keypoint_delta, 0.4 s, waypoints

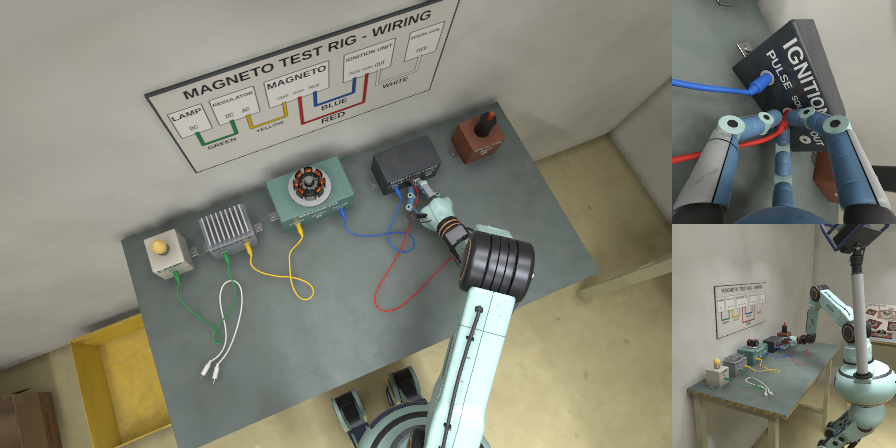R 222 1142 489, -40 38 84, 70 -46 54, 7, tips 0 -11 145, 10 6 144, -11 4 144. Base. Camera 2003, 1 95 32, 100 -1 0

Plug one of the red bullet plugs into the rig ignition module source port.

R501501497506497503496504496t500514492i484491490m519492489 B500500500
